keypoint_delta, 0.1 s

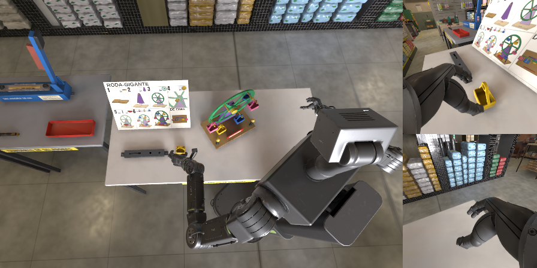R 595 1099 604, -50 78 37, 70 11 71, 56, tips 12 5 104, 20 73 105, 6 74 106, -8 34 55, -18 32 50. L -113 1166 334, 3 82 57, 100 0 -6, 60, tips 12 -3 104, 20 -76 105, 5 -76 105, -8 -34 55, -18 -32 50. Base. Camera 1228, 1 93 36, 100 -1 0

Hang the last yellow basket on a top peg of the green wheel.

R500500500496499498503501504t500500500i500500500m500500500r500500500l500500500 L504524518491501502500500500t500500500i500500500m500500500r500500500l499500500 B500500500
